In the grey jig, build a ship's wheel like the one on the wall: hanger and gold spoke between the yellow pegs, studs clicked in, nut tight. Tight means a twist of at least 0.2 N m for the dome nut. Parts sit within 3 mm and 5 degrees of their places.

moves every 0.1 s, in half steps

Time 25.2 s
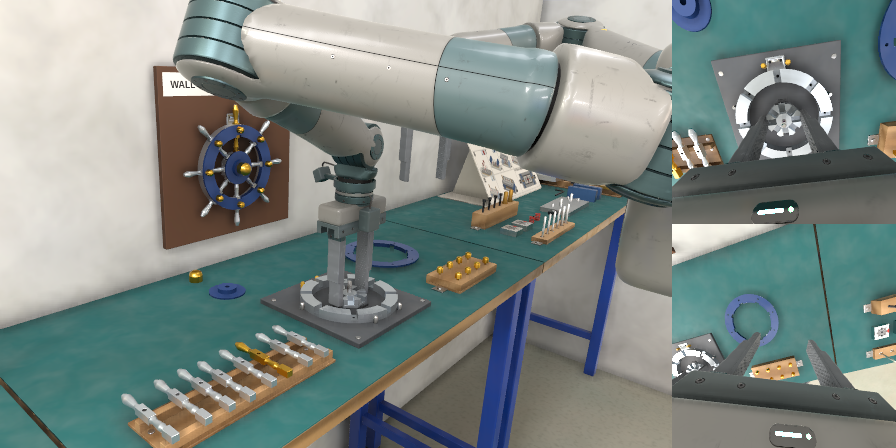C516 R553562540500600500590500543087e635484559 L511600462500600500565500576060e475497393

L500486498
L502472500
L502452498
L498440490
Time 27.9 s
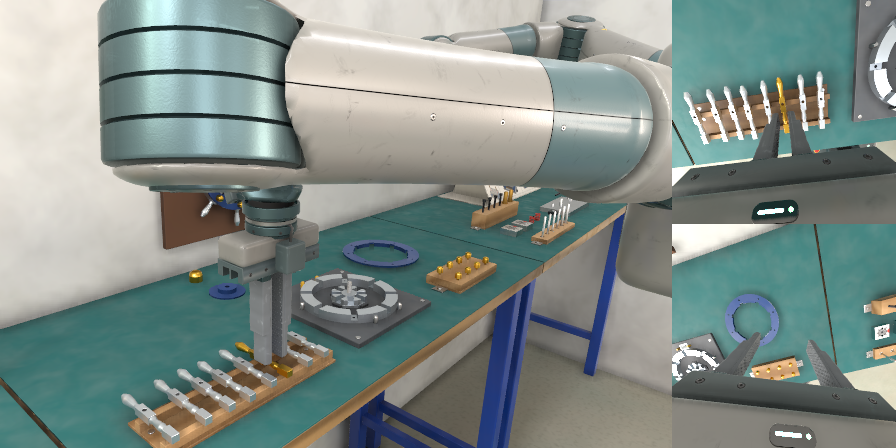C516 R552562540500600500590500543087e635484559 L483596404500600500565500576017e484506322

hold
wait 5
L502504500
L502512500
L502518500
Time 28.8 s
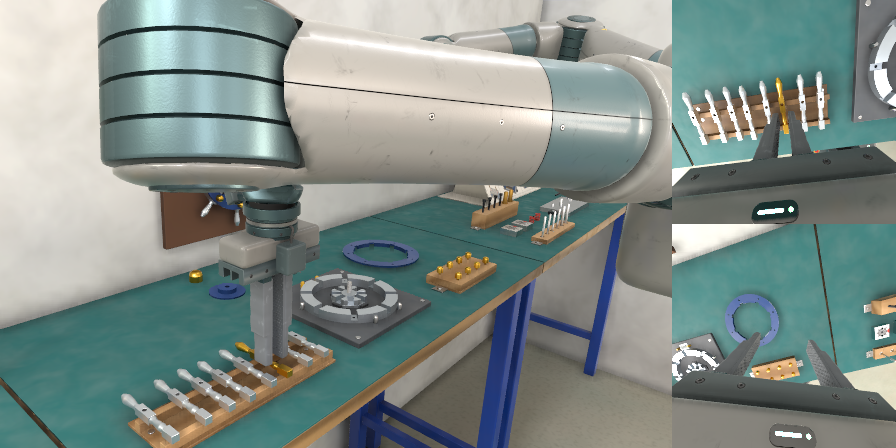C516 R552562540500600500590500543087e635484559 L483597405500600500565500576017e484507323

L502520500
L502514500
hold
hold
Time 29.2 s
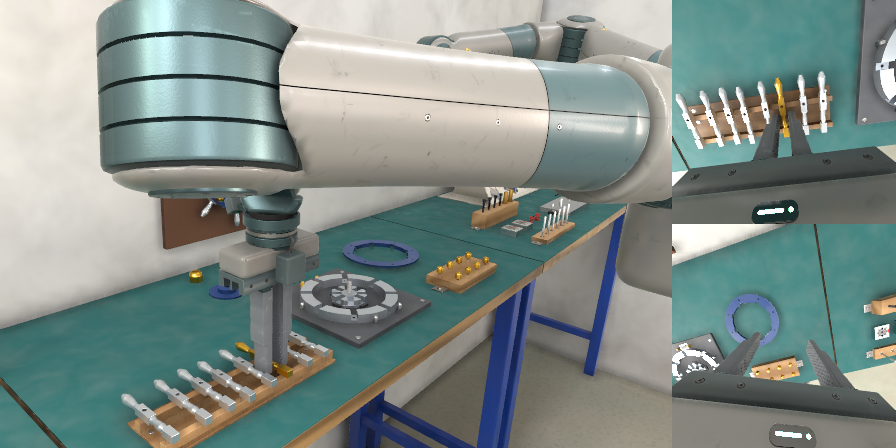C516 R552562540500600500590500543087e635484559 L483600405500600500565500576017e483507323

L502498500502498502483
hold
hold
L502498500500500500500
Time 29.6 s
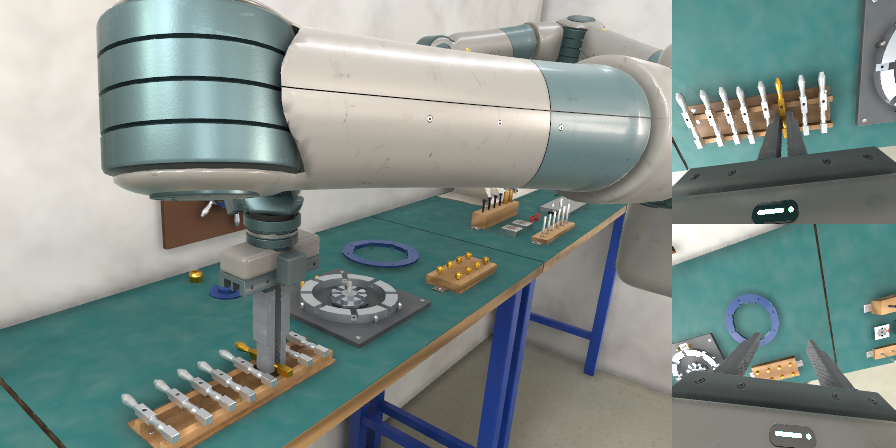C516 R552562540500600500590500543087e635484559 L483600405500600500565500576009e484507323

hold
hold
hold
L502486500
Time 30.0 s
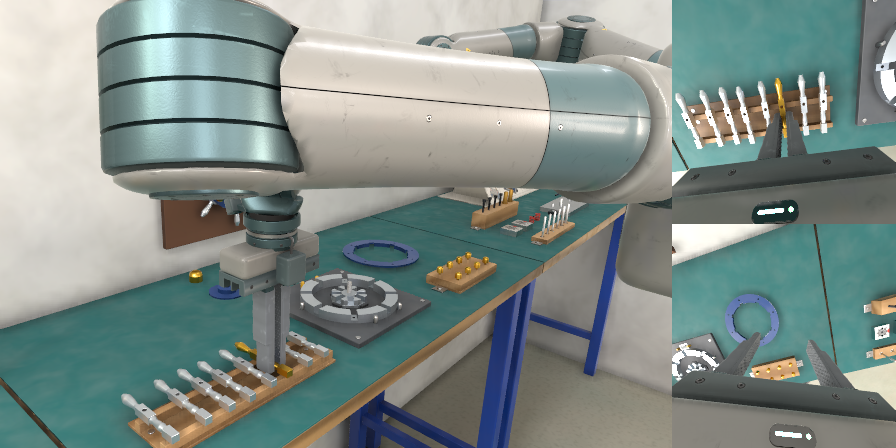C516 R552562540500600500590500543087e635484559 L483600405500600500565500576009e484507323

L504472504
L507456518
L514450537498500502500
L521454563496500504500
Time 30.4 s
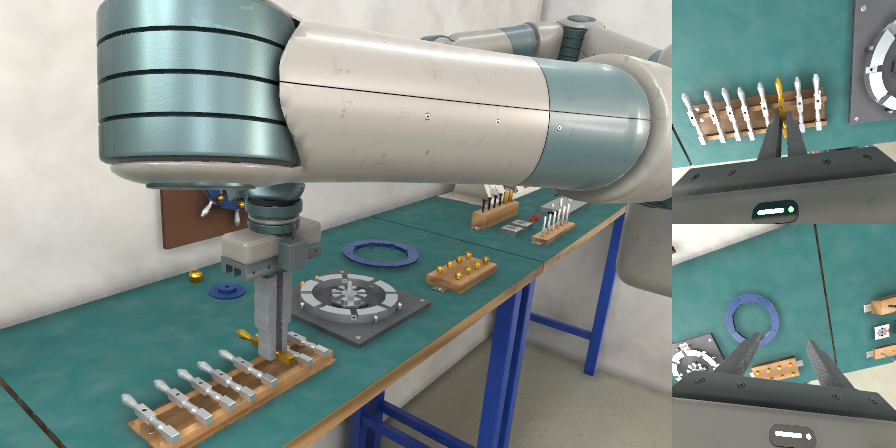C516 R552562540500600500590500543087e635484559 L484594407500600500565500576009e483506324

L526462585494500504500
L529472603492500506500
L533482616494500506500
L536488626494500506500e464462667
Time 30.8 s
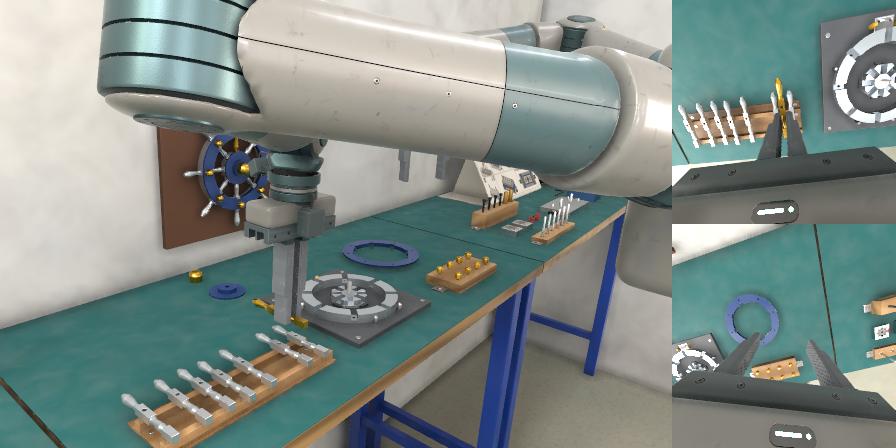C516 R552562540500600500590500543087e635484559 L488590422497600496565505576009e476499344

L538494632494500506500e474466677
L538496636494500508500e484472679
L538498636494500508500e496480678
L538502636494500508500e508488679
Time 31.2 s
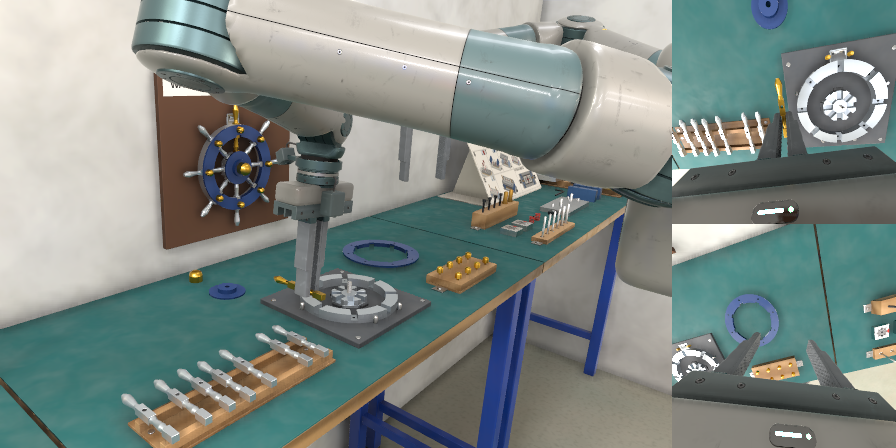C516 R552562540500600500590500543087e635484559 L494589443493599491564511576009e473494372

L538506634494500506500e516496669
L536514624494500506500e523506657
L533526610496500506500e526516637
L524532577
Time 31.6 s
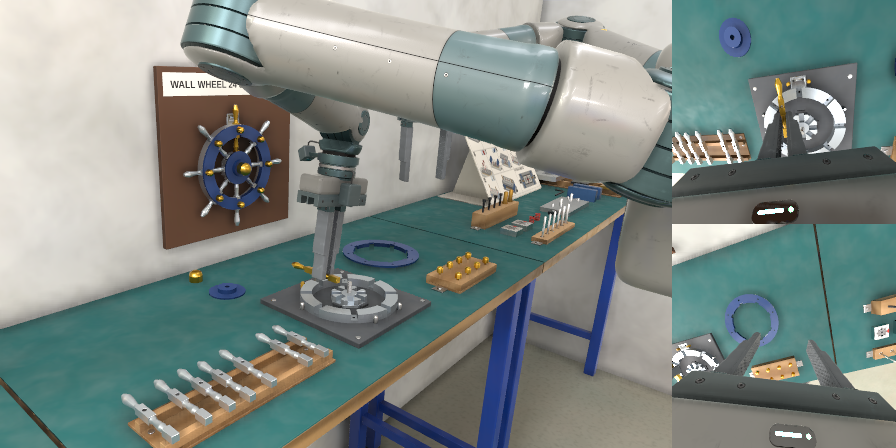C516 R552562540500600500590500543087e635484559 L500591464490599487564516575009e477494399

L516532545
L507522518
hold
hold
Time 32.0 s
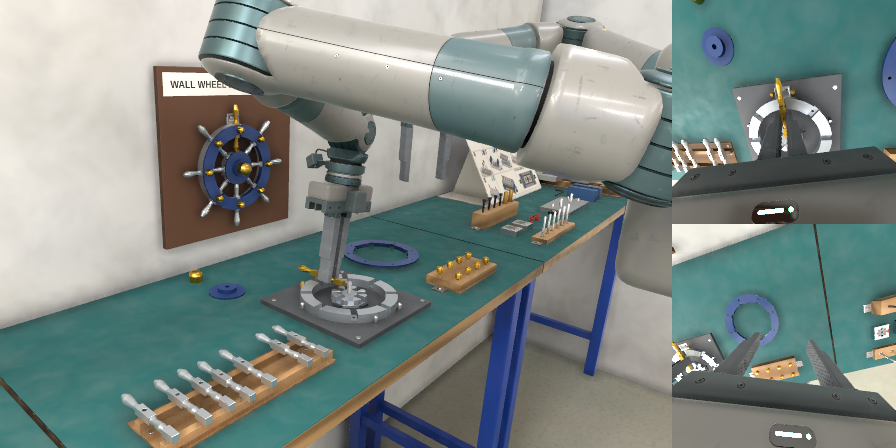C516 R553562540500600500590500543087e635484559 L501596470489599487564517575009e478497406

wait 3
L500498498
hold
L498498496
hold
hold
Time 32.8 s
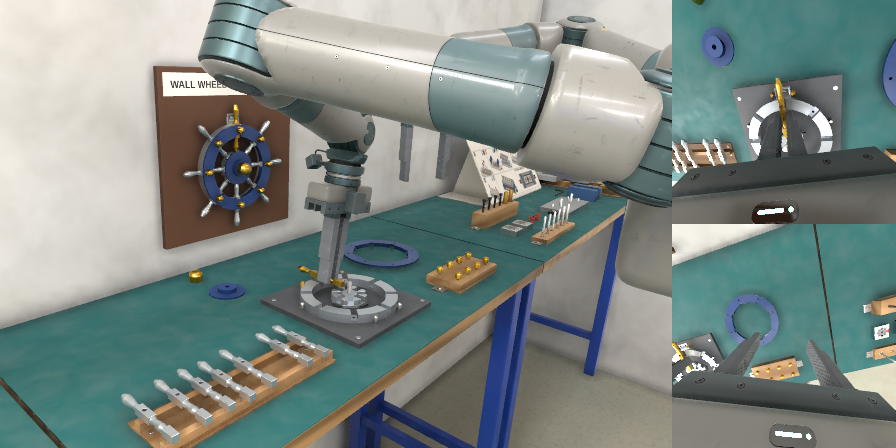C516 R553562540500600500590500543087e635484559 L501596470489599487564517575009e478497405

hold
hold
L502498500
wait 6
L502504498
L502508498500502502500
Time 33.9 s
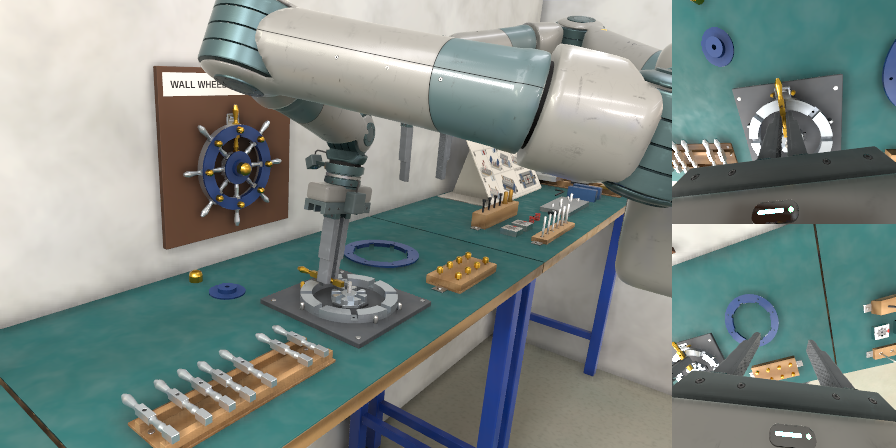C516 R553562540500600500590500543087e635484559 L501596470489599487564517575009e478497405

L502510498
L502506500
L502504500
L502504500
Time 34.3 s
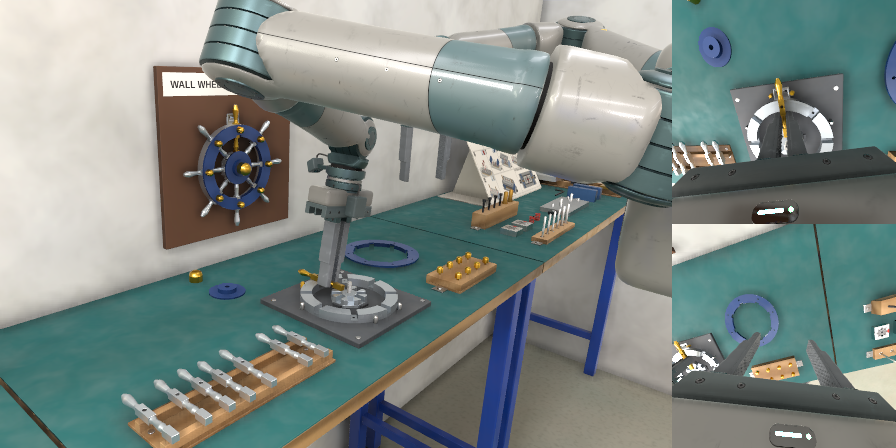C516 R553562540500600500590500543087e635484559 L501598470488598487564517575009e478498406

L502504498508500492500
L502506498517500487500
L502508498521500481500
L500508498521500483500
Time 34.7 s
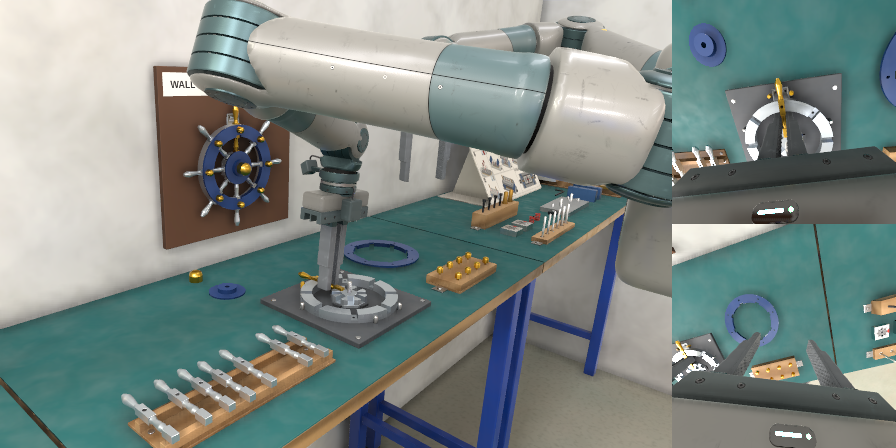C516 R552562540500600500590500543087e635484559 L502599470495600495565507576009e476500400

L500506498515500487500
hold
L500500498504500498500
hold
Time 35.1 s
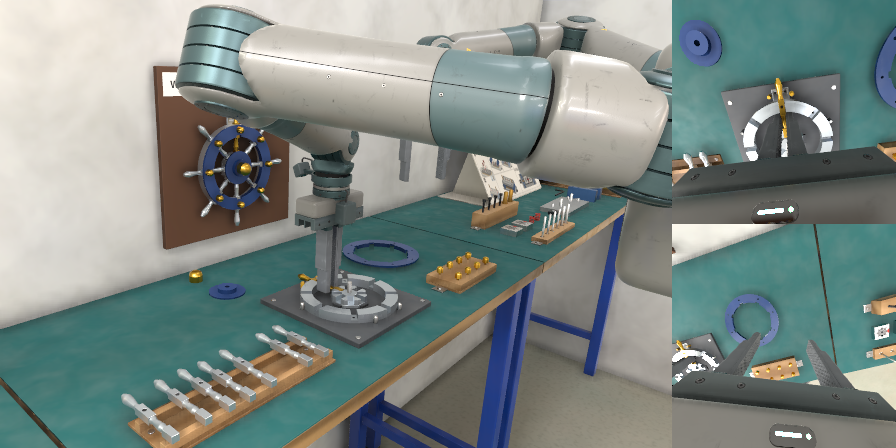C516 R553562540500600500590500543087e635484559 L501600470500600500565500576009e474503395

hold
hold
L502498498500500500510
L502498498500500500507
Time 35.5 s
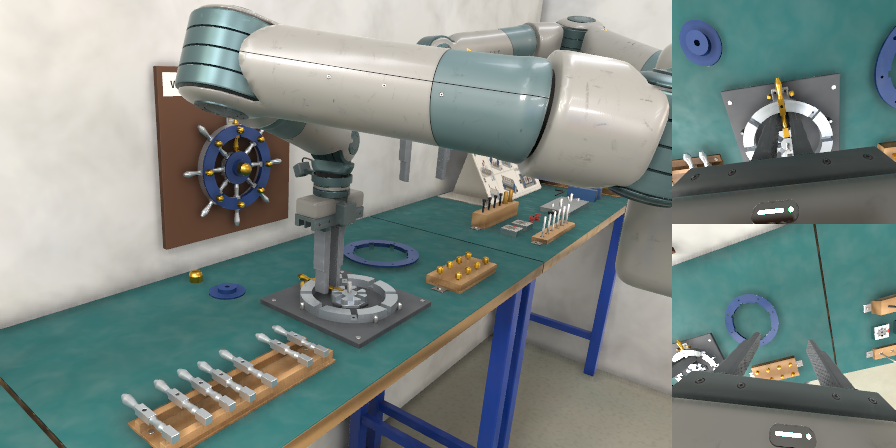C516 R553562540500600500590500543087e635484559 L501600470500600500565500576019e474503394

hold
hold
L502490498
L502478498
L500464496500506500500
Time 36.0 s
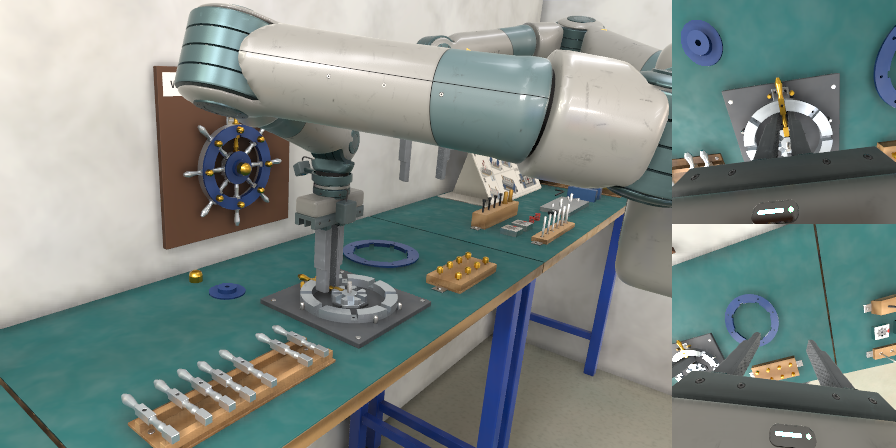C516 R552562540500600500590500543087e635484559 L501599470500600500565500576016e474502394

L500452490500516500500e502472490
L499452482500530500500
L499460472500544500500
L498474464500560500500
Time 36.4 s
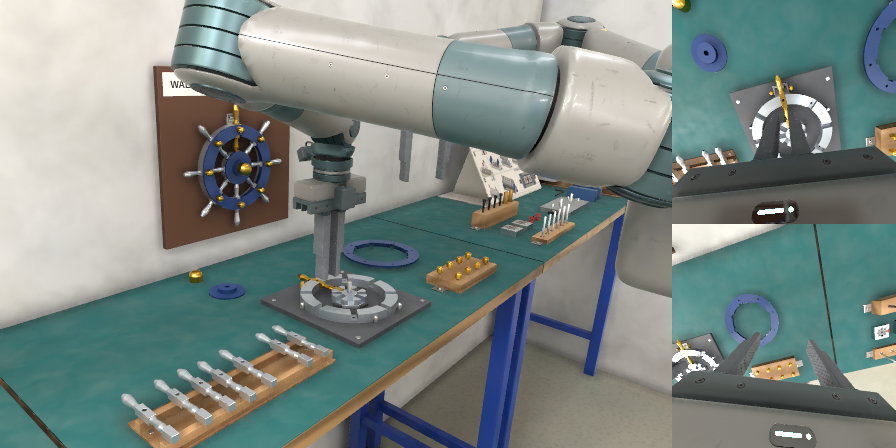C516 R553562540500600500590500543087e635484559 L501592467500600500575500566016e474498391

L498486456500574500500
L496494450500586500500e494500454
L495496444498594500500
L495498442498598502500
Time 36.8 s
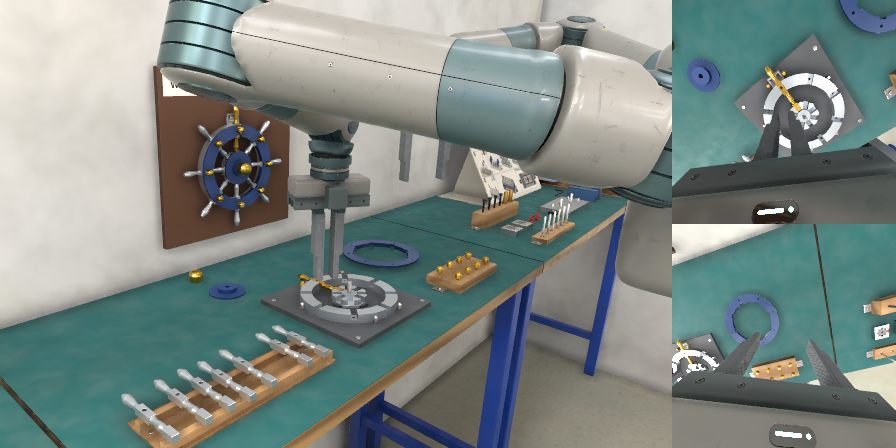C516 R552562540500600500590500543087e635484559 L500590460500600500596500527016e473498383

L495498440498600502500
L495498440500602500500e499506446
L495498440500602500500e499506442
L495498442500602500500e501502444
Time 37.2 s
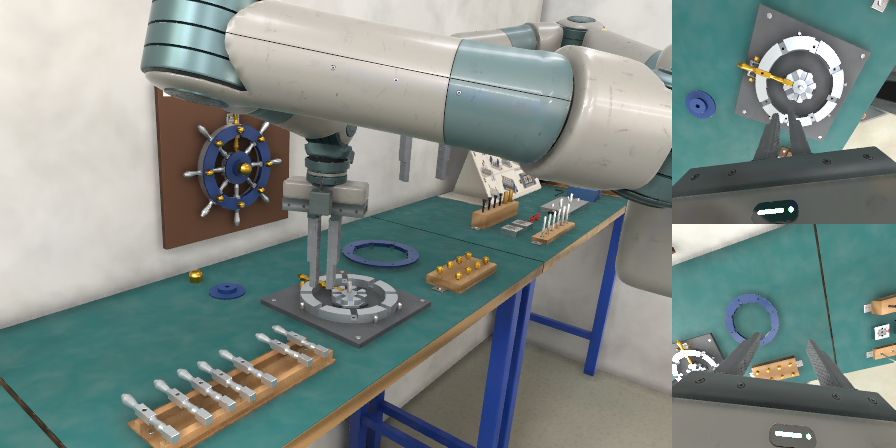C516 R552562540500600500590500543087e635484559 L499590452500600500598500479016e473498373

L497498442500602500500
L497498442498602500500
L497498440498602500500
L495498442498600500500
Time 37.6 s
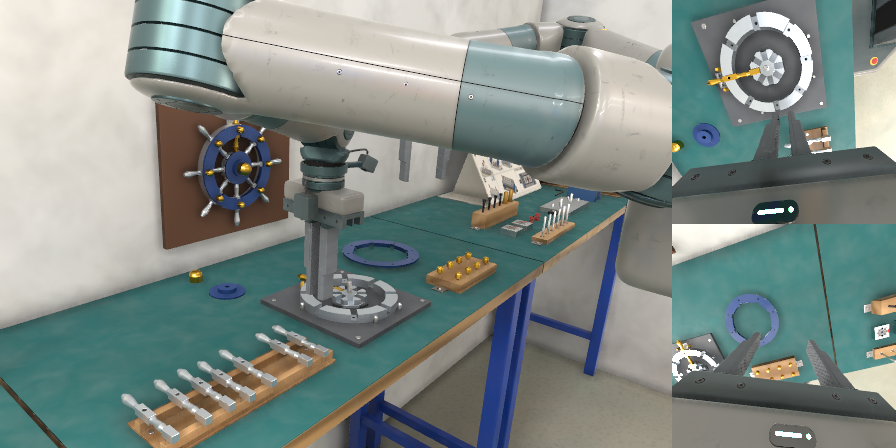C516 R552562540500600500590500543087e635484559 L498590442500600500571500429016e473499363

L495498442500600500500e507506438
L495498442500602500500e509504440
L497498440500602500500e511504440
L497498442500602500500e513506443
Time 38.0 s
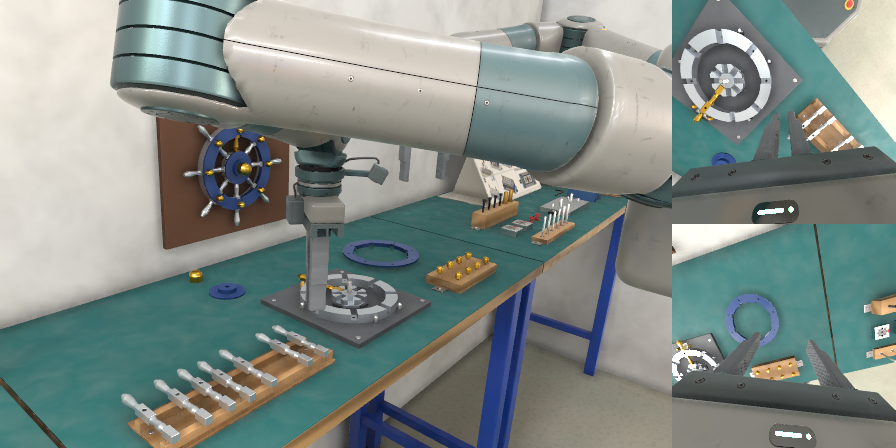C516 R552562540500600500590500543087e635484559 L497590433500600500522500402016e474500353

L497498442500600500500
L497500446500594500500
L496502450500586500500
L498506458498574500500
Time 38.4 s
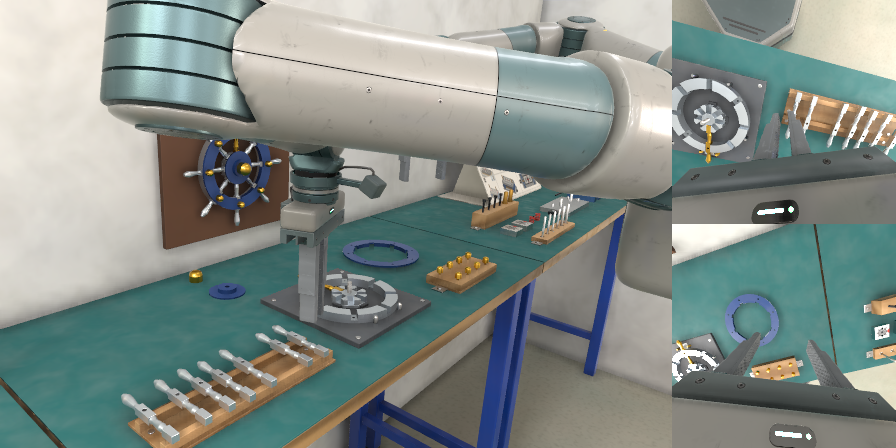C516 R552562540500600500590500543087e635485559 L496590423500600500462500407016e476502342

L498514464498562500500
L499520474498546500500
L501526482500530500500e502510492
L502524490
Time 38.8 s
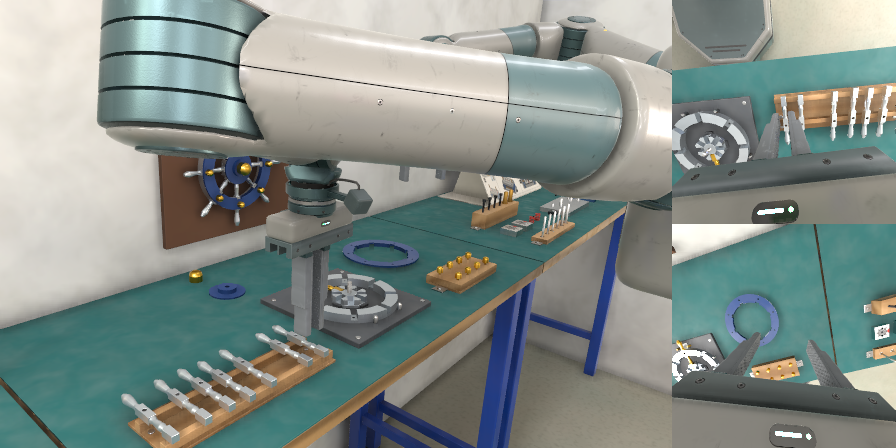C516 R552562540500600500590500543087e635485559 L495593418500600500437500422016e478504338

L502516494
hold
L502502500500502502500
L502498500
